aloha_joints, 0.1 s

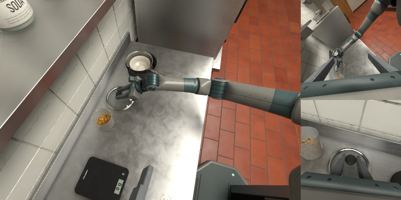R joints 46 29 -36 68 -144 46 11, 900 -322 54, 78 13 -61, 16 -99 0, 40. L joints 72 36 -28 113 -69 85 -42, 522 78 479, 0 -85 -53, -87 26 -43, 128. Torso joints 821. Camera 567 73 833, 15 -46 -87, -95 -30 -1
[1.251, 0.633, -0.497, 1.967, -1.198, 1.487, -0.736, 1.00, 0.807, 0.510, -0.620, 1.195, -2.519, 0.808, 0.187, 0.31, 0.821]

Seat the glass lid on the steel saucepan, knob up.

[1.251, 0.633, -0.497, 1.968, -1.198, 1.486, -0.736, 1.00, 0.811, 0.514, -0.619, 1.204, -2.517, 0.819, 0.190, 0.24, 0.821]
